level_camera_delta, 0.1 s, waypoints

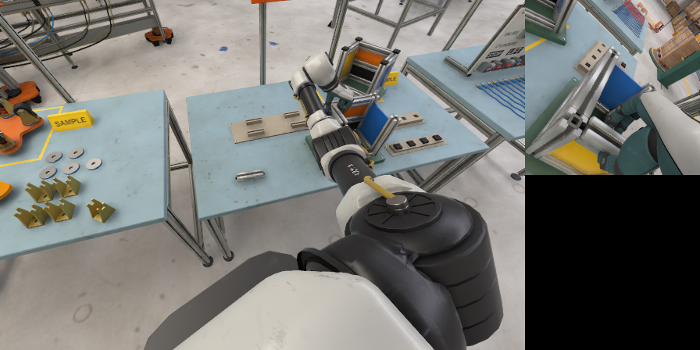R 279 529 664, 6 100 -6, 97 -4 24, 22, tips 15 26 124, 24 62 125, 6 62 125, -10 43 56, -22 42 50. Base. Head -35 55. Camera 766, 0 82 57, 100 0 0

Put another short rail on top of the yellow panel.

R500514499500500500486t502519495i499491497m499489495r500500500l501499500 B500499500 E503500
